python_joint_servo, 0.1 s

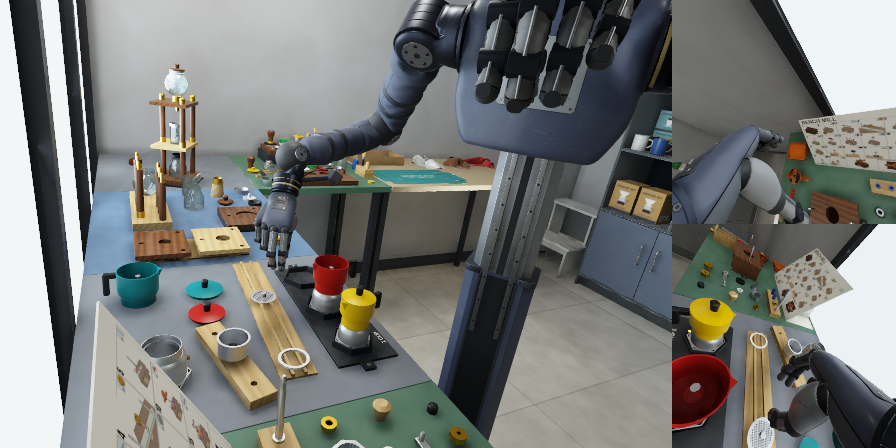R joints -47 24 31 118 65 -53 -45, 249 -399 133, 0 1 -100, 93 37 0, 40, tips 15 19 124, 24 75 126, 6 73 126, -10 40 66, -21 39 60. L joints 88 16 -63 84 51 -97 56, 630 39 536, 0 0 -100, -100 0 0, 96, tips 15 12 123, 21 -106 124, 4 -106 125, -13 -107 122, -28 -104 102. Torso joints 900. Base. Camera 949 86 538, -83 -43 -35, -50 86 11
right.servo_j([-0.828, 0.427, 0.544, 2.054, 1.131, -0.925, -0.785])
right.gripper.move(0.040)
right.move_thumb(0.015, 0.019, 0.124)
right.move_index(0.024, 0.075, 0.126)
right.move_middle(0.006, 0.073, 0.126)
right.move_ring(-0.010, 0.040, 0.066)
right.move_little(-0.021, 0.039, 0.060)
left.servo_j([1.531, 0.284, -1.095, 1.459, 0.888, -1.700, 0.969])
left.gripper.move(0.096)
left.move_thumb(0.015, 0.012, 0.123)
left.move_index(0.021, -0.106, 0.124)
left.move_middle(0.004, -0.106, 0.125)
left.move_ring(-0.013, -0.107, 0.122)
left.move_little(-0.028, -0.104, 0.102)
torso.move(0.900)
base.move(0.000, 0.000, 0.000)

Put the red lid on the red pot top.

right.servo_j([-0.711, 0.481, 0.520, 1.916, 1.122, -0.917, -0.763])
right.gripper.move(0.026)
right.move_thumb(0.015, 0.027, 0.124)
right.move_index(0.024, 0.069, 0.126)
right.move_middle(0.006, 0.067, 0.126)
right.move_ring(-0.010, 0.041, 0.066)
left.servo_j([1.531, 0.283, -1.096, 1.457, 0.888, -1.699, 0.968])
